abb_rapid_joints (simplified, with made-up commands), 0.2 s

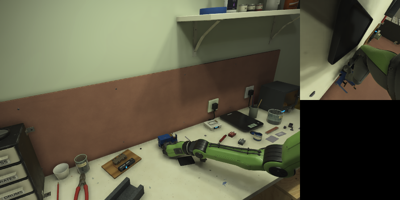R joints 17 19 64 -13 -77, 650 -403 20, 62 -75 -22, 69 66 -29, 4, tips 17 33 107, 18 61 107, 6 43 73, -10 40 65. Torso joints 734. Camera 346 354 652, 43 -81 -40, -89 -45 -6
MoveAbsJ [16.5,18.5,64.0,-13.2,-77.2], v10, fine, tool0;
g_MoveTo 4.4;
Set_thumb [17.3,32.7,106.7];
Set_index [18.4,60.8,107.5];
Set_middle [6.4,43.3,72.8];
Set_ring [-9.8,40.1,64.6];
Set_torso [734.5];

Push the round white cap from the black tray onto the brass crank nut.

MoveAbsJ [16.2,18.6,64.8,-14.1,-76.6], v20, fine, tool0;
g_MoveTo 4.9;
Set_thumb [17.3,32.6,106.7];
Set_index [18.3,60.5,107.6];
Set_middle [6.4,43.4,73.1];
Set_ring [-9.8,40.2,65.2];
